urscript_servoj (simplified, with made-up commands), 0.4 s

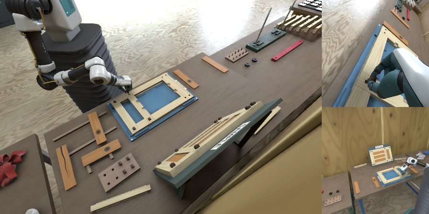R joints -10 19 123 42 -78 -33, 365 -208 890, 4 4 -100, 70 71 5, 2, tips 15 35 124, 16 59 126, 6 45 63, -10 43 56, -22 42 51. Torso joints 437. Base. Camera 718 -814 1560, -16 60 -79, 98 18 -6
servoj([-0.1660, 0.3305, 2.1491, 0.7313, -1.3610, -0.5732])
rq_move(250)
set_thumb([0.015, 0.035, 0.124])
set_index([0.016, 0.059, 0.126])
set_middle([0.006, 0.045, 0.063])
set_ring([-0.010, 0.043, 0.056])
set_little([-0.022, 0.042, 0.051])
set_torso([0.437])
set_base([0.000, 0.000, 0.0000])

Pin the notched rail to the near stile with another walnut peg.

servoj([-0.1608, 0.3294, 2.1441, 0.7316, -1.3616, -0.5742])
rq_move(255)
set_thumb([0.017, 0.048, 0.120])
set_index([0.018, 0.046, 0.121])
